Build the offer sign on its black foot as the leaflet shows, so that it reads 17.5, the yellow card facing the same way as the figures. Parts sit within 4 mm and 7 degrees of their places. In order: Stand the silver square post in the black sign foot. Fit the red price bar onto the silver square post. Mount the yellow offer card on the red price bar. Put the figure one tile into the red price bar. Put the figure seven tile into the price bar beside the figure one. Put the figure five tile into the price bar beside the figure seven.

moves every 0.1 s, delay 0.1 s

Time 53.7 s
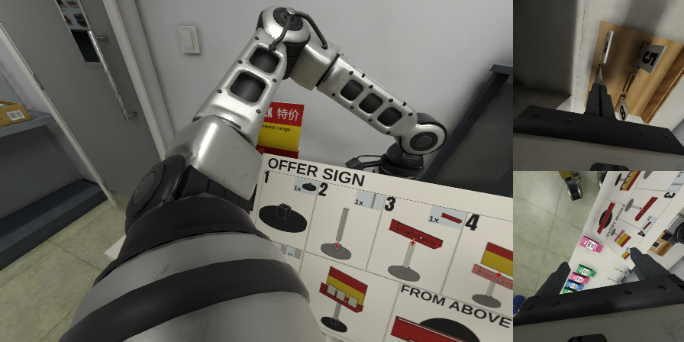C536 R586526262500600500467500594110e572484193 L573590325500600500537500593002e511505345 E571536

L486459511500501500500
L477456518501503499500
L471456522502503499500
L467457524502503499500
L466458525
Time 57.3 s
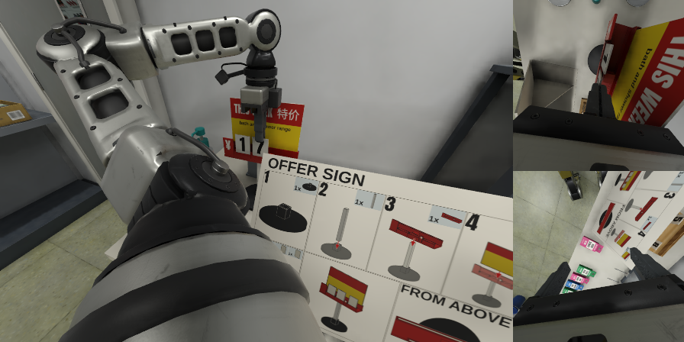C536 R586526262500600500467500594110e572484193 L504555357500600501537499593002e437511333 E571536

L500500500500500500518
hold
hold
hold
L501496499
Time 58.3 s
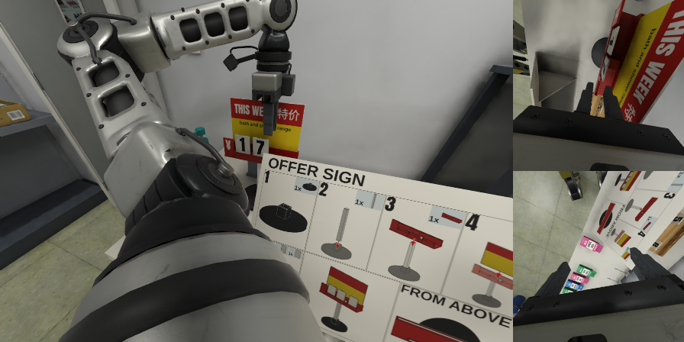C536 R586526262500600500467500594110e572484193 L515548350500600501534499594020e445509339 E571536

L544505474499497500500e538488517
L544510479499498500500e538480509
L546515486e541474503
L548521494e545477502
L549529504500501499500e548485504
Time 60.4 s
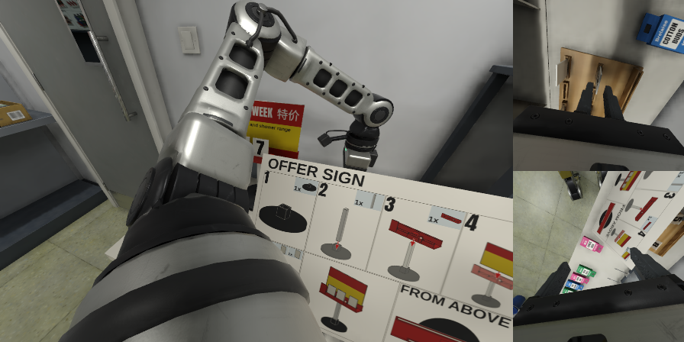C536 R586527262500600500467500594110e572484193 L564590350500600500536500593020e499503348 E571536

L500508500
hold
hold
L500500500500500500480
L500500500
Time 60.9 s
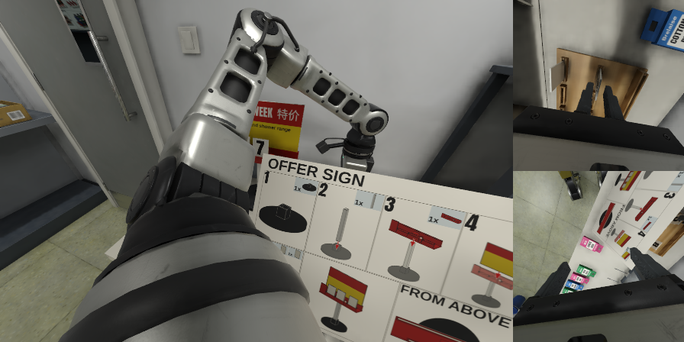C536 R586527262500600500467500594110e572484193 L564594350500600499537501593020e501505348 E571536

hold
hold
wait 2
L500486500
L500471499
L498458494
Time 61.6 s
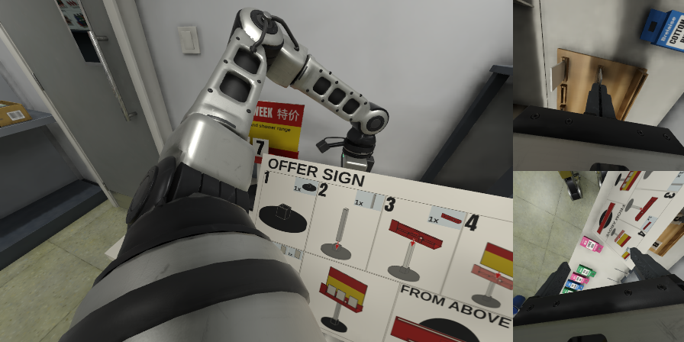C536 R586527262500600500467500594110e572484193 L564592350500600499537501593002e500504348 E571536

L495451490e484480491
L493446485
L491443482
L484443484
L475446488
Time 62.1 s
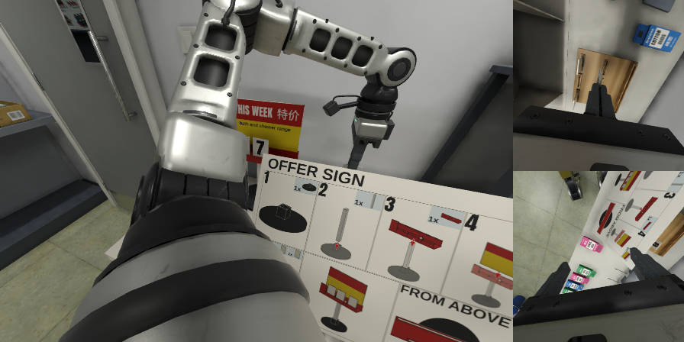C536 R586527262500600500467500594110e572484193 L561565344500600499537501593002e491495344 E571536

L462457497
L451469507500499500500
L445482516e449523505
L443491520
L447498519e457533503
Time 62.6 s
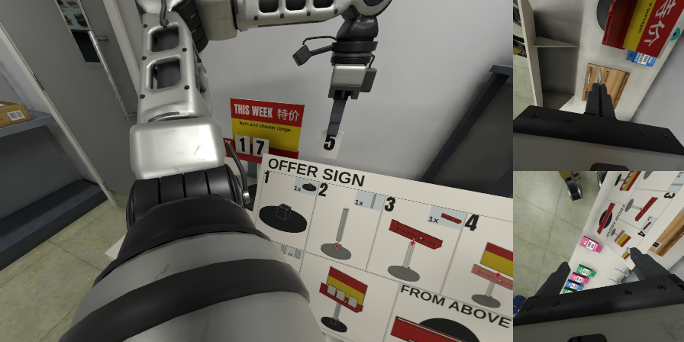C536 R586527262500600500467500594110e572484193 L540544344501600500536500593002e467498343 E571536

L454503518e462517492
L469510512e472501486
L485517506e485499491
L495515502
L499507501
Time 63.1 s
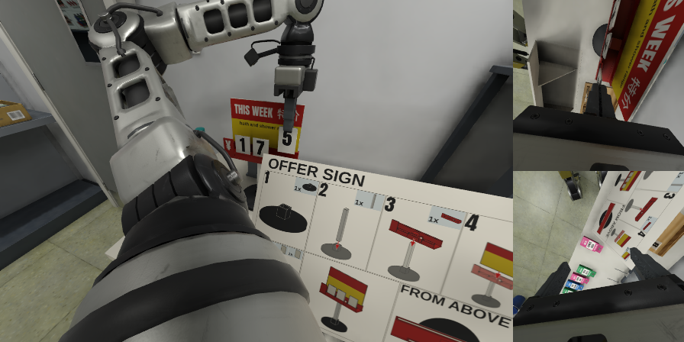C536 R586527262500600500467500594110e572484193 L520546352501600499536500593002e450507341 E571536

hold
hold
L500506500501501500500
L500513500
L500515500
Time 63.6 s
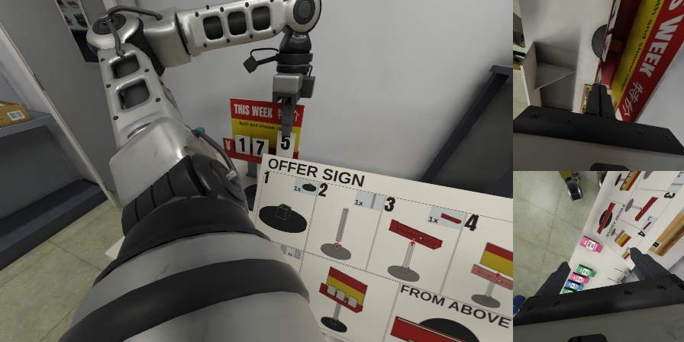C536 R586527262500600500467500594110e572484193 L519549352500600500537500593002e449507341 E571536

L500514500
L500509500
L500503500
hold
hold
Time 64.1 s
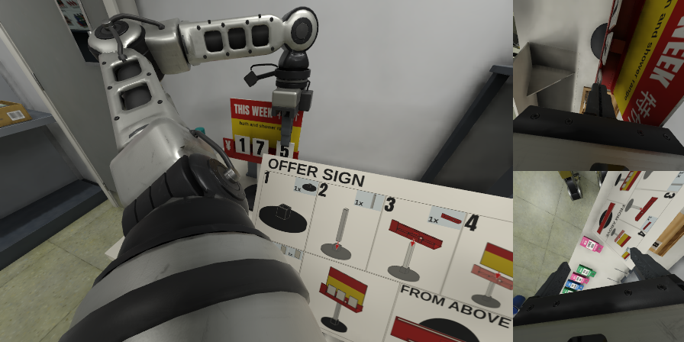C536 R586527262500600500467500594110e572484193 L519555352500600500537499593002e448509341 E571536

hold
L500500500501500500528
hold
hold
hold
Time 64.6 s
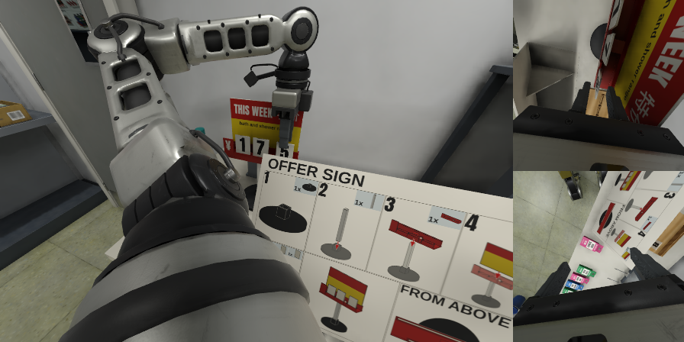C536 R586527262500600500467500594110e572484193 L519555352500600501537499593030e448509341 E571536

L500498500
L499487500
L499475499500500499500
L499463497500502496500
L501455495500504493500e497489491
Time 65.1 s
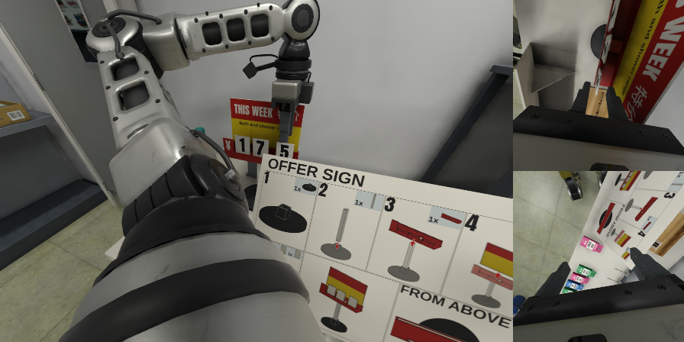C536 R586527262500600500467500594110e572484193 L519549352501600501537498593030e448508340 E571536

L506450499502503492500e500475484
L513449505505501492500e507469484
L521451512507499494500e517469488
L526456518508497495500e524471491
L526462519507496496500e526476494
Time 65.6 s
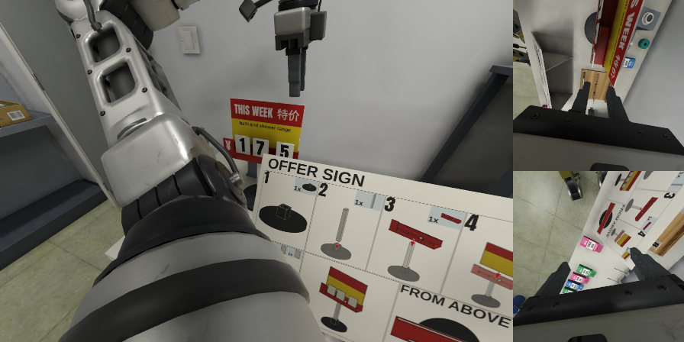C536 R586527262500600500467500594110e572484193 L524523353514599508539487591030e451495334 E571536

L523468518507496497500e525482496
L518477514505497497500
L512485510504498498500
L506492506
hold
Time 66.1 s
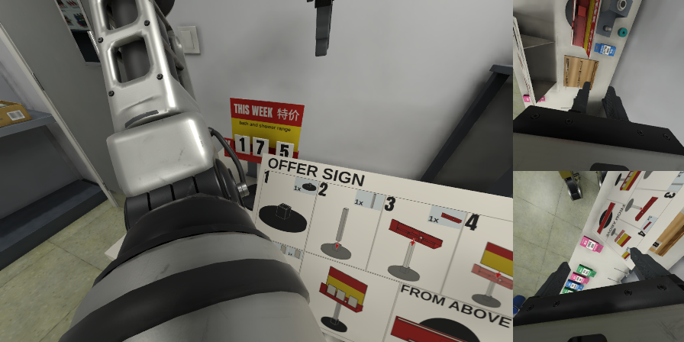C536 R586526262500600500467500594110e572484193 L535507361518596519533476591030e463485331 E571536

hold
hold
hold
hold
hold
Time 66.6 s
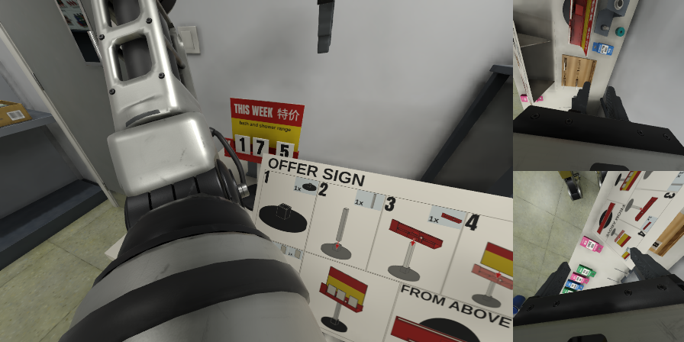C536 R586526262500600500467500594110e572484193 L536506362519596520533475591030e464485331 E571536

hold
hold
hold
hold
hold
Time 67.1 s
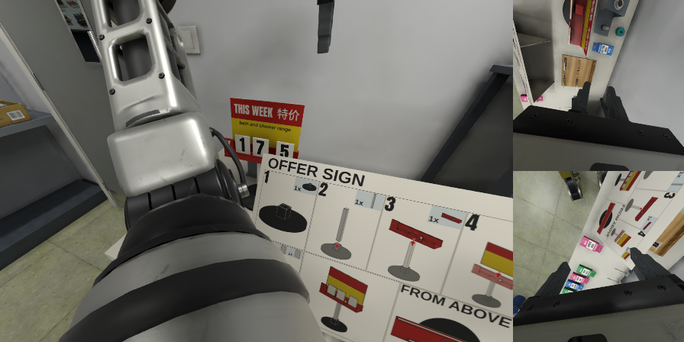C536 R586526262500600500467500594110e572484193 L536506362519596520533475591030e464485331 E571536

hold
hold
hold
hold
hold
